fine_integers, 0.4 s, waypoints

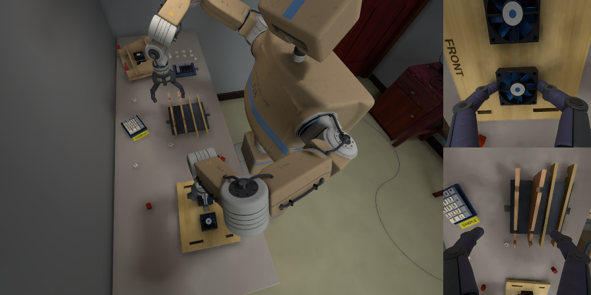R 431 -231 173, 0 0 -100, -100 -1 0, 108, tips 0 -63 146, 0 62 147. L 360 213 38, 0 0 -100, 100 -7 0, 58, tips 0 38 146, 0 -36 147. Base. Camera 390 469 841, -16 -50 -85, -97 24 4
43066,-23107,17344,22294,-22130,-77,10777,0,-6257,14640,0,6180,14709,36002,21305,3835,22947,21437,-60,5798,0,3837,14562,0,-3621,14666,0,0,0

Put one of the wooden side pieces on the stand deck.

43410,-23195,11824,22314,-22165,-64,8287,0,-5238,14615,0,4365,14675,35967,21292,7912,22948,21429,-64,7561,0,4637,14562,0,-4621,14666,10,7,0
